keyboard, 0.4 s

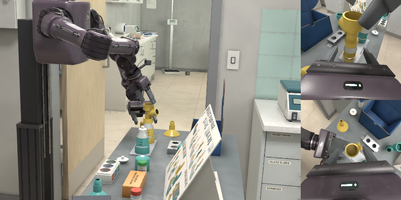R -1 411 1824, 45 86 24, 59 -9 -80, 75. L -6 515 1850, 30 44 -85, -94 0 -33, 82. Base. Camera 1471, 1 22 98, 100 -3 0

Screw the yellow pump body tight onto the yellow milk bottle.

R> d2 r3 w2 k12 q35 j2 L> d9 f31 s24
